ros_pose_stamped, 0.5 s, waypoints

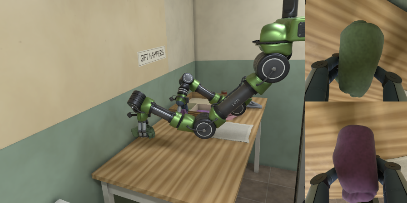R 571 24 952, 0 5 -100, -3 -100 -5, 24, tips 0 -21 145, 12 20 146, -12 21 146. L 677 291 950, 3 -7 -100, 29 -95 7, 25, tips 0 21 145, 12 -21 147, -12 -21 146. Base. Camera 7 1304 1500, 49 -82 -29, -87 -49 -8
right_pose: {position: {x: 0.5710, y: 0.0242, z: 0.9521}, orientation: {x: -1.000, y: 0.014, z: 0.000, w: 0.026}}
right_gripper: {position: 0.0243}
right_thumb: {thumb_x: 0.0000, thumb_y: -0.0207, thumb_z: 0.1449}
right_index: {index_x: 0.0115, index_y: 0.0203, index_z: 0.1464}
right_middle: {middle_x: -0.0115, middle_y: 0.0210, middle_z: 0.1461}
left_pose: {position: {x: 0.6775, y: 0.2906, z: 0.9502}, orientation: {x: 0.989, y: 0.146, z: 0.008, w: 0.036}}
left_gripper: {position: 0.0248}
left_thumb: {thumb_x: 0.0000, thumb_y: 0.0209, thumb_z: 0.1451}
left_index: {index_x: 0.0115, index_y: -0.0213, index_z: 0.1470}
left_middle: {middle_x: -0.0115, middle_y: -0.0207, middle_z: 0.1462}
base: {forward: 0.0000, left: 0.0000, turn_left: 0.000}

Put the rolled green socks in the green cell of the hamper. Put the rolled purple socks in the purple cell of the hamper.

right_pose: {position: {x: 0.5708, y: 0.0241, z: 0.9522}, orientation: {x: -1.000, y: 0.014, z: 0.001, w: 0.026}}
right_gripper: {position: 0.0233}
right_thumb: {thumb_x: 0.0000, thumb_y: -0.0204, thumb_z: 0.1447}
right_index: {index_x: 0.0115, index_y: 0.0197, index_z: 0.1463}
right_middle: {middle_x: -0.0115, middle_y: 0.0208, middle_z: 0.1460}
left_pose: {position: {x: 0.6774, y: 0.2905, z: 0.9503}, orientation: {x: 0.989, y: 0.146, z: 0.008, w: 0.036}}
left_gripper: {position: 0.0233}
left_thumb: {thumb_x: 0.0000, thumb_y: 0.0200, thumb_z: 0.1449}
left_index: {index_x: 0.0115, index_y: -0.0201, index_z: 0.1468}
left_middle: {middle_x: -0.0115, middle_y: -0.0200, middle_z: 0.1461}
base: {forward: 0.0020, left: -0.0217, turn_left: 0.000}
